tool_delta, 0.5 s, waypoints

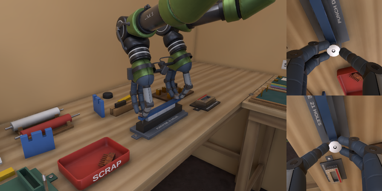R 122 288 736, 0 100 1, -62 -1 78, 16, tips 0 -18 145, 12 15 146, -12 16 146. L -2 287 599, 1 100 1, 39 1 -92, 16, tips 0 18 144, 12 -17 146, -12 -15 146. Base. Camera 368, 0 37 93, 100 0 0

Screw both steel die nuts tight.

R502501499501500640485t500512496i500492497m500491496 L500499499499500651485t500490496i500508497m500507497 B500500500
